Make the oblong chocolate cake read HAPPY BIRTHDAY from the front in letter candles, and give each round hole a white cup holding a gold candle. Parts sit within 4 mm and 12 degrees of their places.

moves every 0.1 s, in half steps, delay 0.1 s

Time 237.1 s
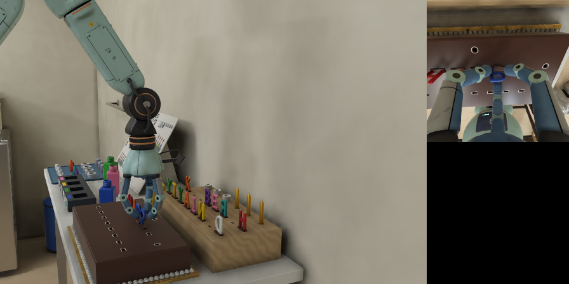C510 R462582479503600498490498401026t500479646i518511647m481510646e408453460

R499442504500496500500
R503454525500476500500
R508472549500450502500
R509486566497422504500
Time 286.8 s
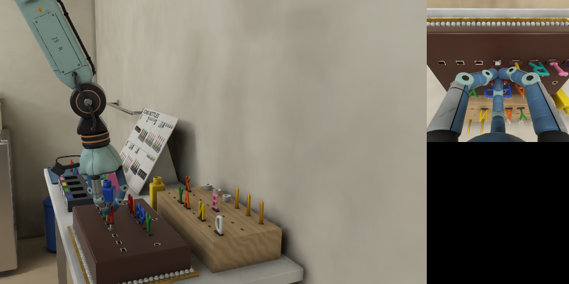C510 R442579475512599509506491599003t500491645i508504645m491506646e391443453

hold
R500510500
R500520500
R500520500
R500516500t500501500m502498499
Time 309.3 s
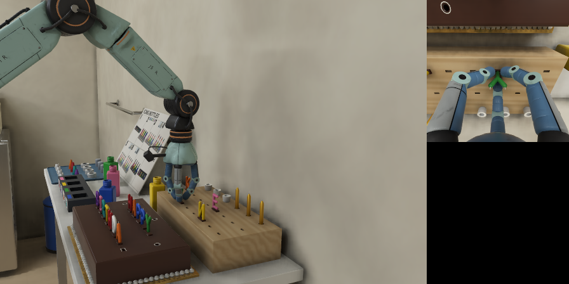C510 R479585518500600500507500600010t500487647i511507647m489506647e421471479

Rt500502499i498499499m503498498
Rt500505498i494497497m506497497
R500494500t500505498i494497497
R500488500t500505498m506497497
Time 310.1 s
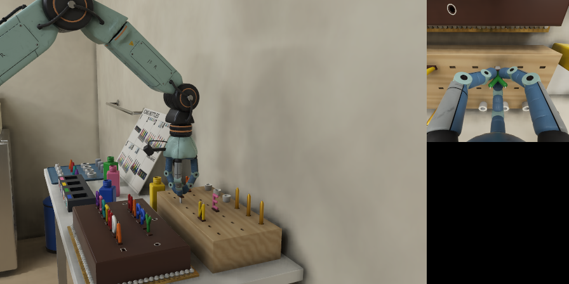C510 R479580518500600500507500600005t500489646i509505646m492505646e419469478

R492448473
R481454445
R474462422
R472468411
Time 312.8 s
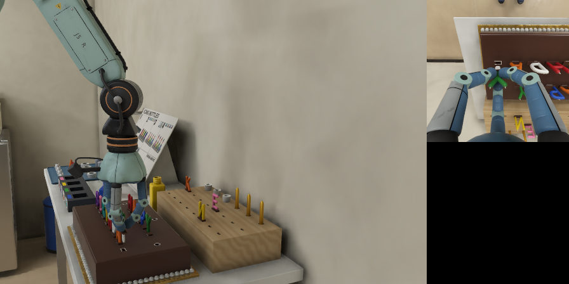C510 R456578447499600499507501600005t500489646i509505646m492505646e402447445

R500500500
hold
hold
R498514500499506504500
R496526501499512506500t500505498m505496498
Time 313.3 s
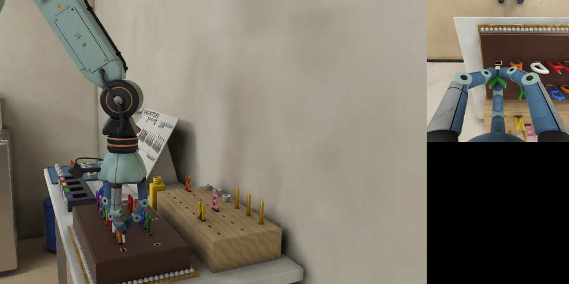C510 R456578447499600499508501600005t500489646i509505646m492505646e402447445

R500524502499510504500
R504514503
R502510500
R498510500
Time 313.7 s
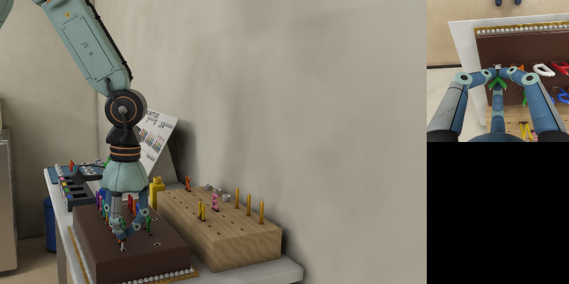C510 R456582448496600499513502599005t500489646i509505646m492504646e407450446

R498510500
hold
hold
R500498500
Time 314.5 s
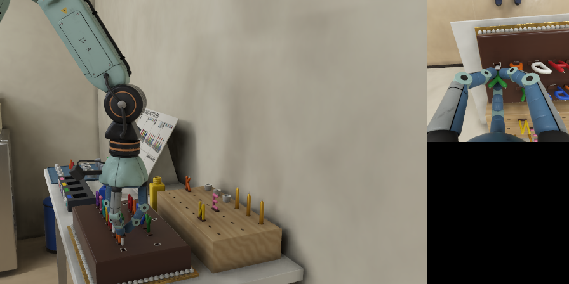C510 R456579448496600499513502599004t500489646i509506646m492504646e405449446

R502502500
R500508500
hold
R500500500
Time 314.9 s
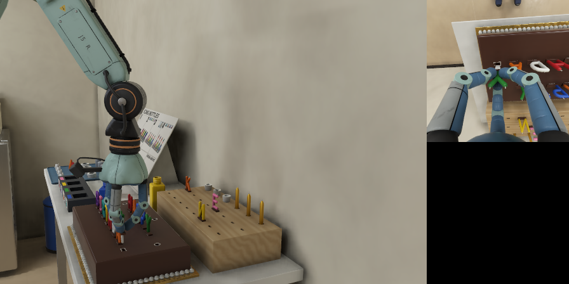C510 R456578448496600499513502599004t500489646i509505646m492504646e404448446

Rm505498497
hold
hold
hold
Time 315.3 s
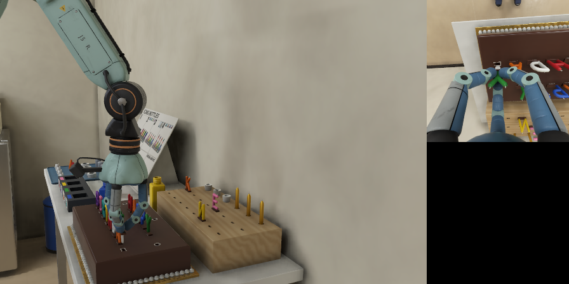C510 R456578448496600499513502599004t500489646i509505646m493504646e404448446

hold
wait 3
Ri495494496m504498498
hold
hold
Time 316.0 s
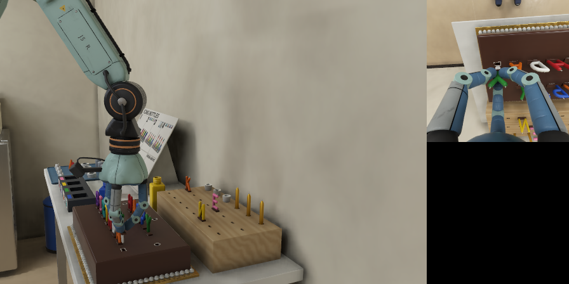C510 R456578448496600499513502599004t500489646i509505646m493504646e404448446

hold
hold
Ri496495497m502498499
Rt500504498i497496498m501499499
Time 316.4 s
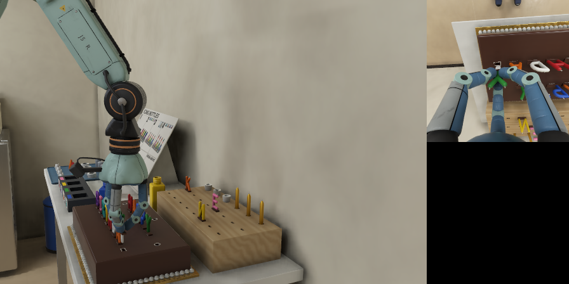C510 R456578448496600499513502599004t500489646i509505646m493505646e404448446

hold
hold
R500506500498506500500
R500512498496510497500
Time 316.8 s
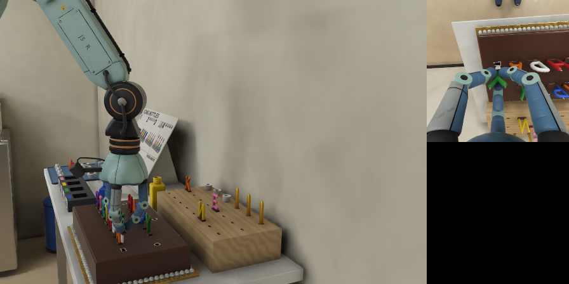C510 R456578448496600499514502599005t500489646i510505646m492505646e404448446

R500516498498510498500
R500516500498508498500
R502514500
R502510500
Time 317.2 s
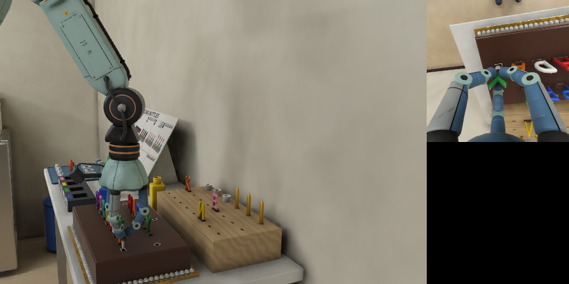C510 R456582447498600497520503598005t500489646i510505646m492505646e406449446

R502510500
R500510500
hold
R500502500
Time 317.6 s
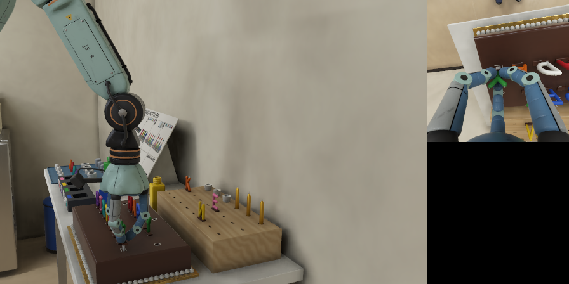C510 R457584447498600497520503598005t500489646i510505646m492505646e408450446

hold
Ri496497498m501498500
R500502500
R500510500
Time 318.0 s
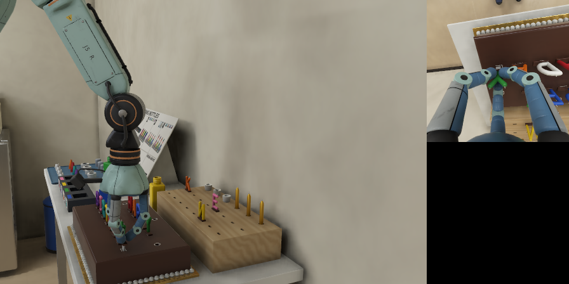C510 R457584447498600497520503598005t500489646i510505646m492505646e408450446

R500520500
R500520500
R500514500t500503499i497497498
R498508500t500501500i499499500m500499500
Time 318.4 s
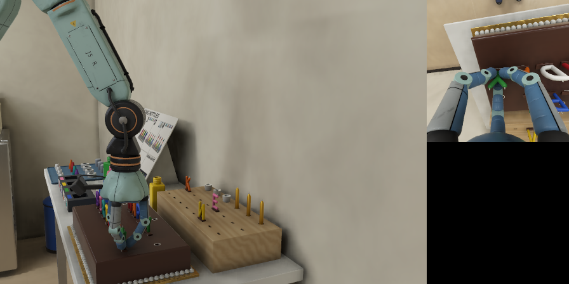C510 R457588447498600497520503598005t500489646i509506646m492505647e410452447

Rt500499500i501501500m499501500
R500502500t500497500i503502500m497502500
Rt500495500i505503500m495503500
Rt500489500i510505501m490506500
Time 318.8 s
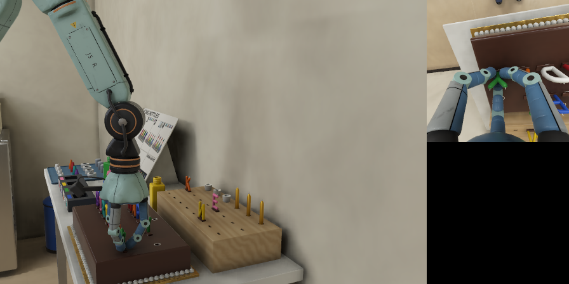C510 R456588447498600497520503598008t500487646i510507646m490506647e411452447

Rt500489500i511505501m492504500
Rt500495500i511505501
Ri509504501m498501500
Ri501501501
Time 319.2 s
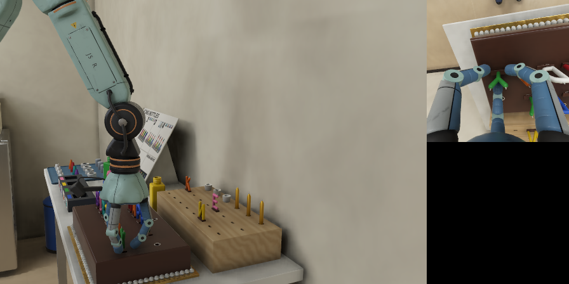C510 R456588447498600497520503598029t500477646i521512646m482510647e411452447

R500498500t500501500i497499500
R500486500
R500472500t500497500i500501500m497502500
R500454500i502501500
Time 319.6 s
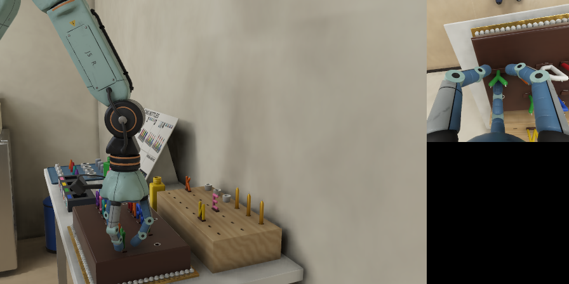C510 R456586447498600497520503598028t500478646i520511647m482510647e410452447

R503440504i502501500m497502500
R511438526502492500500
R521444553502484500500
R532458577502478500500
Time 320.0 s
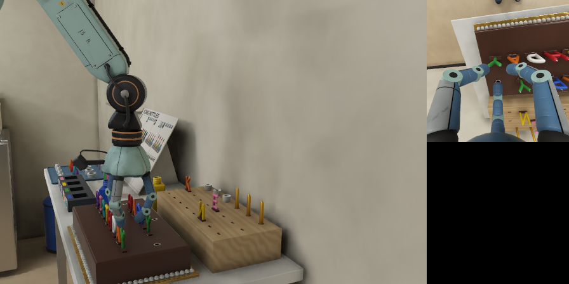C510 R458574451498600498516503599033t500475646i521513647m479512647e402447447

R538470590504474501500
R540480596504470501500
R541486598504470499500
R541492598506470499500
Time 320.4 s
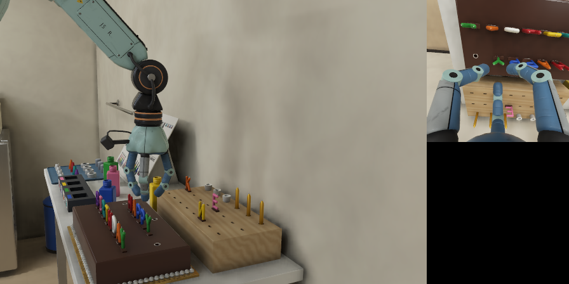C510 R466567471498600499496501600034t500475646i522513647m479512647e403448453

R541494600506470499500
R541496600504470497500
R539500598504470497500
R539502600506470497500
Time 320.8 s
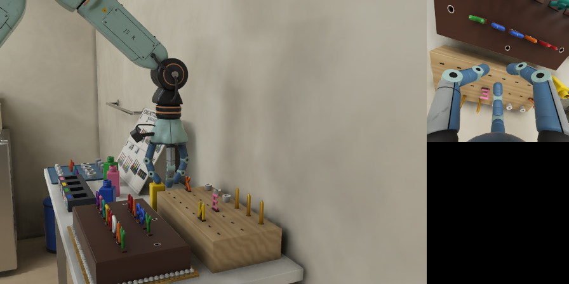C510 R475566493500600501473499596034t500475646i522513647m478512647e409454461

R541504598506470497500
R541506598504470497500
R541508598504470497500
R541510598504470497500
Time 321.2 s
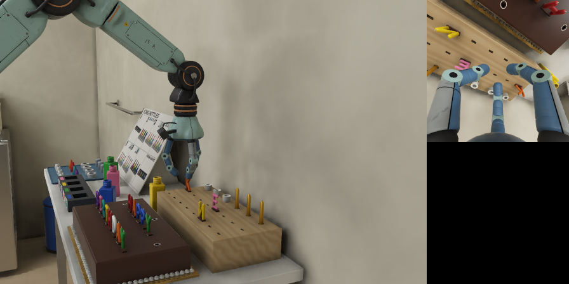C510 R484567515500600504452497588034t500475646i522513647m478512647e416463472

R539514598505470495500
R539518598505470495500
R538522592505470495500
R534528581505470495500
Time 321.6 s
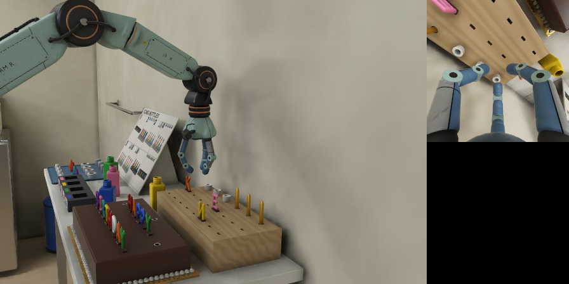C510 R492570537502600506433497574034t500475646i522513647m478512647e424477483

R526530564504472497500
R519528541504480497500
R511526520503488496500
R503516506
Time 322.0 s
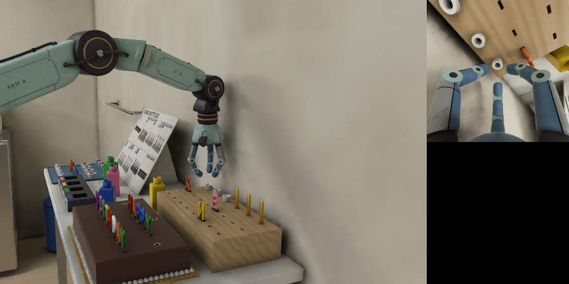C510 R498576549503600509421497561034t500475646i522513647m478512647e429492491

hold
R500500500
hold
R500502500
R500512498
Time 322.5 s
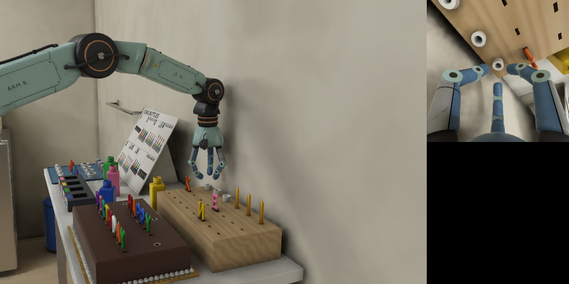C510 R498577550503600509420497560034t500475646i522513647m478512647e429494492

R500524498
R500532498
R500532500t500504500i496497500m505497500
R500524500
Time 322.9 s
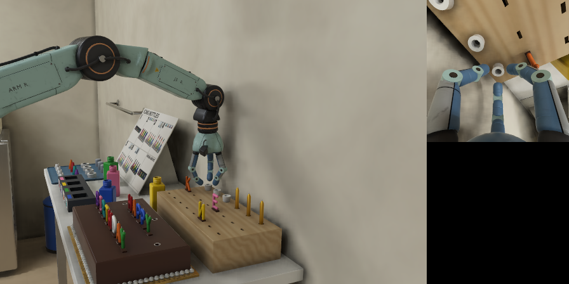C510 R498582549503600509420497560034t500475646i521513647m478512647e430495492

R500516500t500504500i496497500
Rt500504500i495498500m505497500
Rt500504500i495498500
R500500500t500504500i496498500
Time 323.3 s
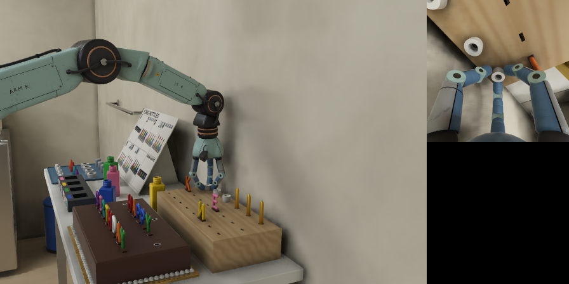C510 R498585549503600509420497560022t500481646i516509647m484509647e430497493

Rt500502499i496498498m504498498
Rt500505497i493495495m508495495
R500500500t500505497i492495495m509495495
R500494500i493496496
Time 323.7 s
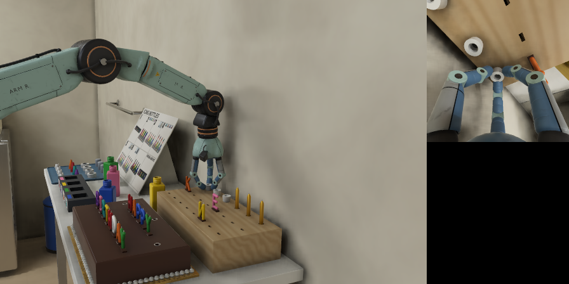C510 R498585549503600509420497560017t500482646i514508646m486508646e430497493

R500488500m507496497
R500476500t500506498m506496497
R500466500
R500454500
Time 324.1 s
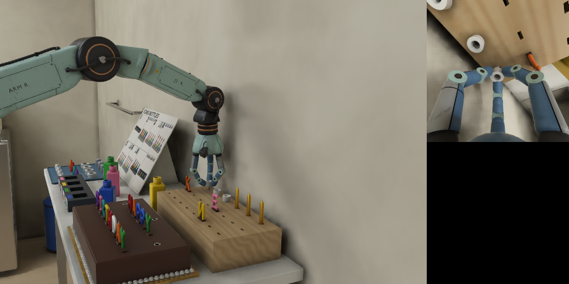C510 R498581549504600509420497560017t500482646i514508646m486508646e430496492

R496444497
R479436489
R458436480
R430454466
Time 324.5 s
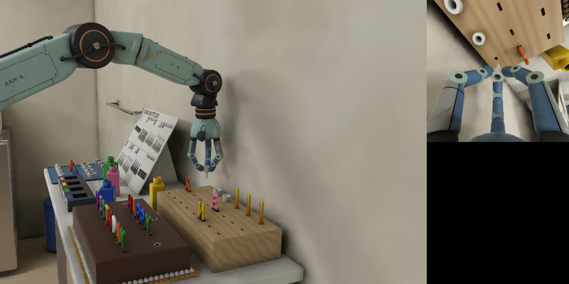C510 R495569548504599509420497560017t500482646i514508646m486508646e427489490

R409476454
R402494449
R402508449
R402516451
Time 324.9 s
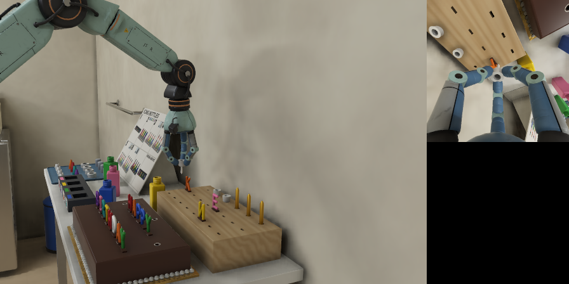C510 R476565538504599510420498560017t500482646i514508646m486508646e415467482

R402522451
R404526451
R407528453
R421530459
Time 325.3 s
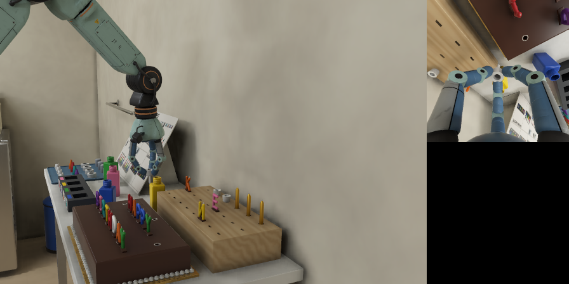C510 R454570527504599510420497560017t500482646i514508646m486508646e403455475

R434530465
R457526478
R474520486
R489512494
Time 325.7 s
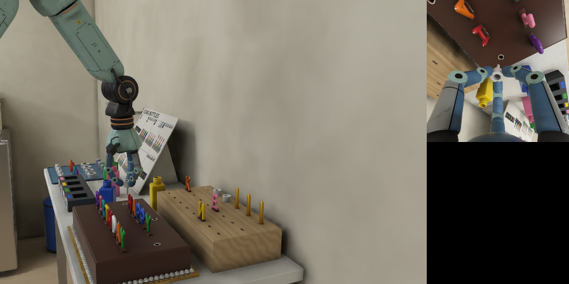C510 R442576521504599510420497560017t500482646i514508646m486508646e397451472

Rt500506497i494496497m506495497
hold
hold
R498516498499500496500
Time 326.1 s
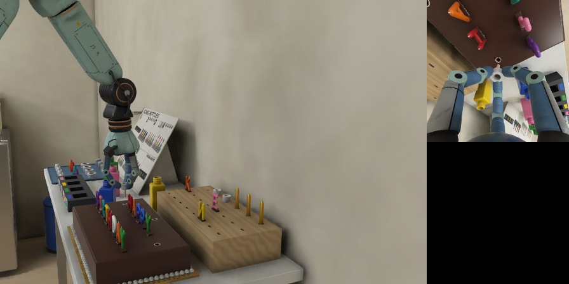C510 R441577521503600509420497560017t500482646i514508646m486507646e397451473

R496530497495500489500
R496524501
R497514504
R502510502
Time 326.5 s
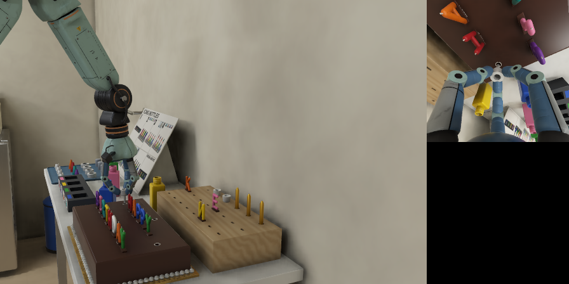C510 R440582521508599507420502560017t500482646i514508646m486507646e398452475

R502510500
hold
hold
hold
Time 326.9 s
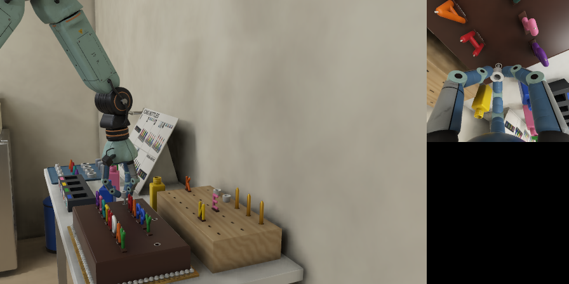C510 R441583521508599507420502560017t500482646i514508646m486507646e399453476

R500512500
R498524500
R500524500
R500516500t500505498i496497498m504497498
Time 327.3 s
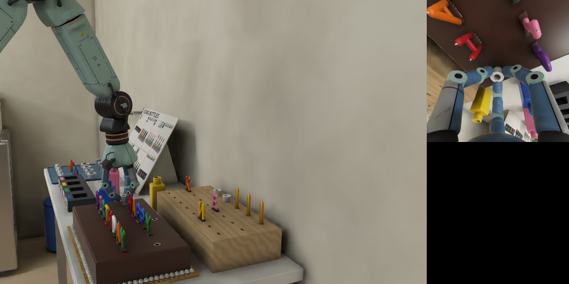C510 R440587521508599507420502560017t500482646i514508646m486507646e400455477

R500508500t500502499i499499499m502499499
R500504500t500499500i501501500m499501500
Rt500497500i503502500m497502500
Rt500495500i504503500m495502500
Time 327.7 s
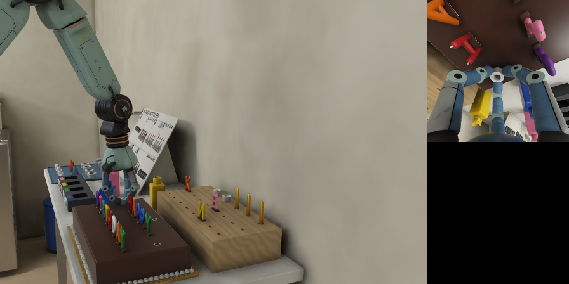C510 R440588521508599507420502560019t500481646i515509646m485508646e401456478

R500500500t500493500i506503500m493504500
Rt500496501i505503501
hold
R500498500
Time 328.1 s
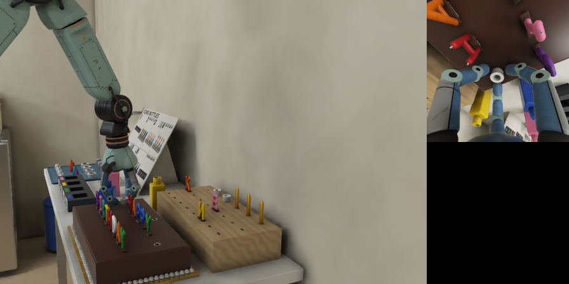C510 R440588521508599507420502560032t500475646i520512646m479512646e401456478

R500486500
R500472500
R500454500
R506442501
